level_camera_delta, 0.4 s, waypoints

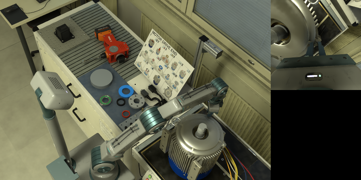R 408 1445 913, 1 100 0, 6 0 100, 16. Base. Camera 1798, 1 81 59, 100 -2 0

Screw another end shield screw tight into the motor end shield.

R501501500500486500501 B500500500
